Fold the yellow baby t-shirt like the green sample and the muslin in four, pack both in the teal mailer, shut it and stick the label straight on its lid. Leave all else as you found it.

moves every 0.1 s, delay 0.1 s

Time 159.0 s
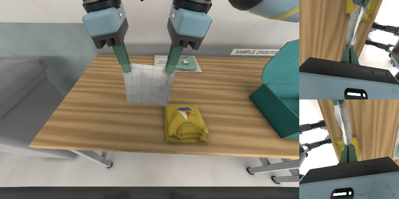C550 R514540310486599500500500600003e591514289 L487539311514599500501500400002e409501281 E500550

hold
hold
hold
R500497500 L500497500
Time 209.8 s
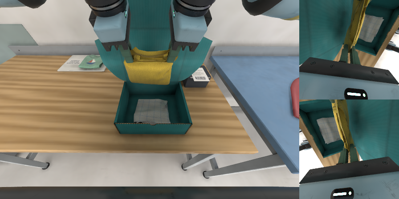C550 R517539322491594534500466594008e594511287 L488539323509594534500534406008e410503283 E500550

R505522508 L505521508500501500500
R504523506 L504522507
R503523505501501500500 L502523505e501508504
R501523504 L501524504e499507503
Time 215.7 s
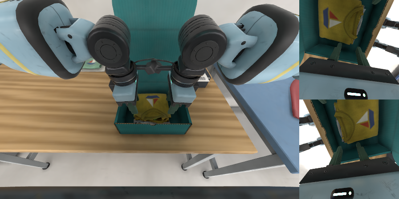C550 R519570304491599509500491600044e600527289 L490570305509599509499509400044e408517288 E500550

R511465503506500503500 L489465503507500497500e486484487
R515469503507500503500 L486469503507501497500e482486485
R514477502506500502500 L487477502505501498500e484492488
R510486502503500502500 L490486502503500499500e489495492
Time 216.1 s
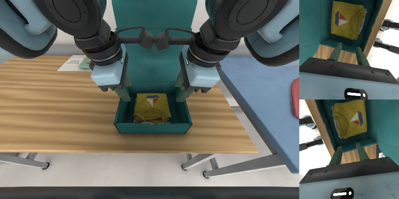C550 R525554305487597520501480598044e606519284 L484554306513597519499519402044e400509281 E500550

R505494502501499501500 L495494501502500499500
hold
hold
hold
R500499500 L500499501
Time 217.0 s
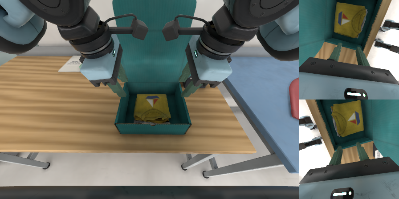C550 R526552306486597521500479598044e607521284 L483551307514597521500521402044e399512282 E500550

R500474500e495489502 L500474500501500500500e504492503
R500475500e496487501 L500476500e504490502
R499478500e497485500 L500478500e503488501
R500478500e497484499 L500478500e503486500
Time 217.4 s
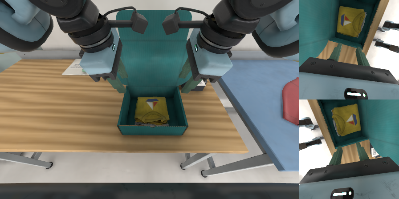C550 R526550308486597521501479598044e605524287 L483550309514597521500522402044e401518286 E500550

R500479500e498485499 L500479500e503486500
R500479499e498484498 L500480500e502485499
R500478500501500500500e499481497 L500478500501500500500e502483498
R500481500e499483497 L500480500e502484498
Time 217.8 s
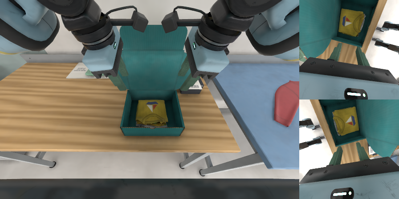C550 R526550311486597521501478598044e604526289 L483550312514597521500522402044e402521288 E500550

R500481499e498484497 L500481499e502485498
R500476500e498480496 L500476500e503482497
R500476500e498479495 L500476500e503480496
R500476499e498479494 L500477499e503480495
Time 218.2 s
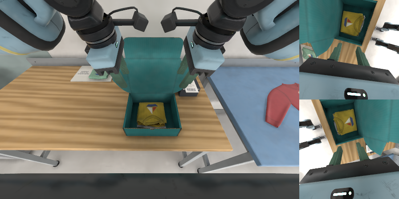C550 R526551314486597522501478597044e604530291 L483550316514597522500522402044e402524291 E500550

R500477499501500500500e498479493 L500477499e503480494
R500477500e498478492 L500476500501500500500e503480493
R500479500e498480491 L500479500e503481492
R500480500e497481490 L500480500e503482491
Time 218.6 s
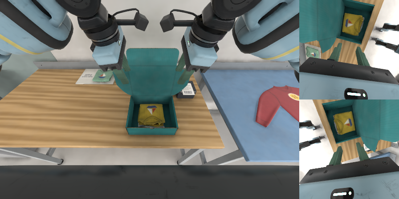C550 R526553322486596523501477597044e602532295 L483552323514596523500523403044e404527295 E500550

R500482500e497482489 L500482501e504484490
R500488501499500500500e497486488 L500488501499500500500e504488489
R500495501498500500500e497493490 L500495501e504494491
R500500502e497501495 L500500502499500500500e504502496
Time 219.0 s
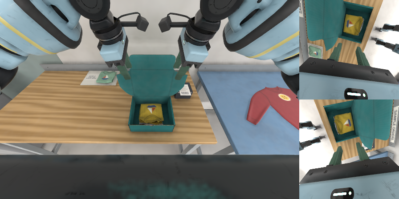C550 R526557332486597522501478598044e601536300 L483556333514597522500522402044e405532300 E500550

R500504502499500500500e498506500 L500504501e503507501
L500501501
hold
hold
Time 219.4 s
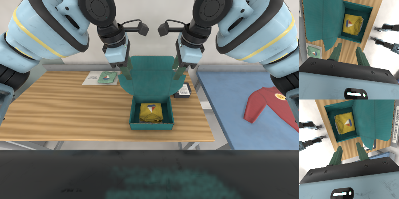C550 R526559334486597520501480598044e601539302 L483559335514597520500521402044e406536302 E500550

R505499501500500500500 L495498501499500500500
R510500505499500501497e510497495 L490500505499501499497
R518502511498499503500e517500492 L482503511498501497500
R525504515497499505500e520506490 L475505515497500495500
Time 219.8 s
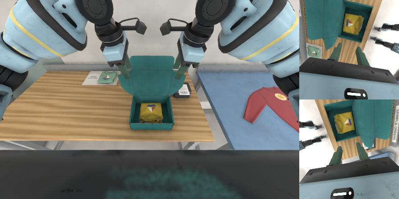C550 R529559336485597519500480598041e604539300 L480559337515597519499520402041e403537301 E500550

R530508520496499506500e520511489 L469508519496500494500
R530509523496499506497 L469509522496501494496
R529512526496499506500 L471512525496501494500
R525514527496499506497 L475514527496501494497
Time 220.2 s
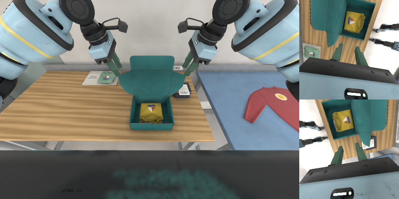C550 R541563345476596513500486599038e612544296 L467563345524596512500513401037e395543297 E500550

R520515527496500506500 L481515528496501494500
R516517528495500505500 L485516529496500495500
R513519529496500504500 L489520530496500496500
R511522530496500503496 L490522531497500496496
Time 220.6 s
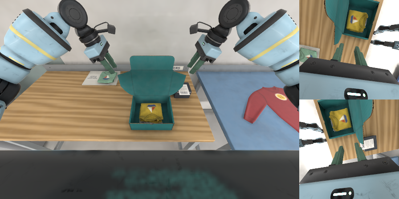C550 R550570357468594506500494600035e610548297 L459570357532595505499506400034e397547298 E500550

R508522529496500503500 L492522529497500497500
R505520525497500503500 L494519526497500498500
R503515518498500502500 L497514518
R502509511 L499509511500499499500
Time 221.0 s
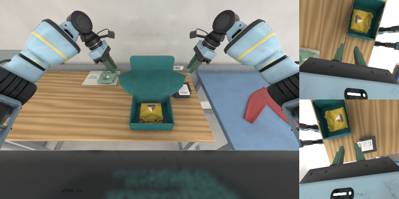C550 R553579368463593500500500600031e603550300 L456579369537593499499500400030e404549301 E500550

R500503504
L500501501500500500500
hold
hold
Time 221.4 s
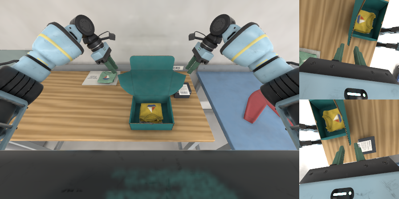C550 R553581370463593500500500600031e602550301 L456581371537593499499500400030e405550302 E500550

hold
hold
R500499501 L500498500
R500498501
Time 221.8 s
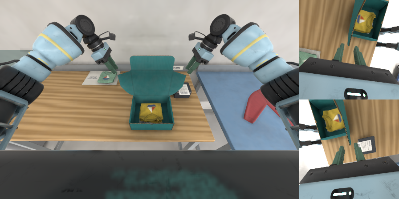C550 R553581371463593500500500600031e602550301 L456581371537593500499500400030e405549302 E500550

hold
hold
hold
R498504500500500500497 L501504500500500500497
R496509499 L503509500500500500494e499501499
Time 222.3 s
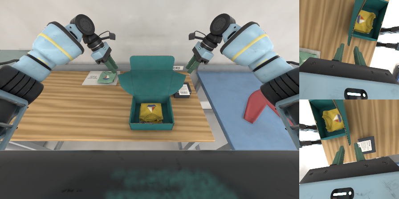C550 R553581371463593500500500600030e601550301 L456581371537593500499500400030e405550302 E500550

R493516499500500500496 L506515499
R492519499 L507518499
R492521499 L508521499
R492519500500500500494 L508519499500500500494
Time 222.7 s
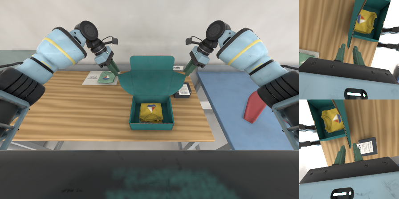C550 R550588370463593500500500600024e601555301 L458588371537593499499500400024e405553302 E500550

R494515499e499504499 L507515499
R495511499 L505512499
R498505500
hold
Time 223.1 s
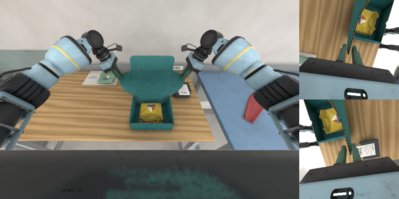C550 R547594370463593500500500600018e600556301 L461594371537593499499500400018e406556302 E500550

hold
R501500500500500500494 L500500500500500500494
hold
L500500500500500500496
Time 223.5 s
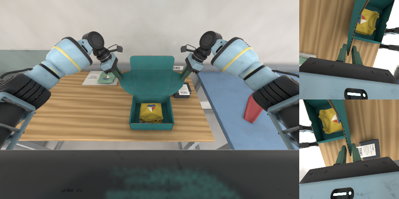C550 R548594370463593500500500600012e600556301 L461594371537593499499500400012e406556302 E500550

R500500500500500500496
L500500500500500500497
R500500500500500500497 L500500500
hold
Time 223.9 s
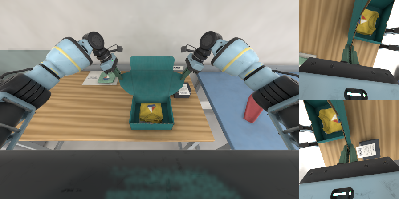C550 R548594370463593500500500600003e600556301 L461594371537593500499500400002e406556302 E500550

hold
hold
hold
R500500500500500500504
hold
hold
L500501500
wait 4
R500500498500503500500 L500501498500497500500
R500500496500506500500 L500501496500494500500
